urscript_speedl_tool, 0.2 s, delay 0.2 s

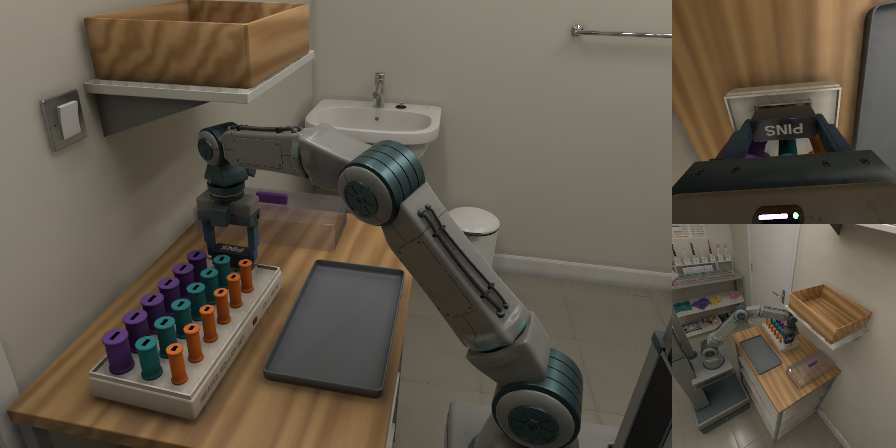R -202 534 896, 0 100 -1, 96 0 -26, 79. Base. Camera 1450, 0 46 89, 100 -1 0

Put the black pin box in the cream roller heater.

speedl(in_tool([0.001, 0.000, 0.020, 0.00, 0.00, 0.04]), a=5)
rq_move(90)
set_base([0.000, 0.000, 0.00])
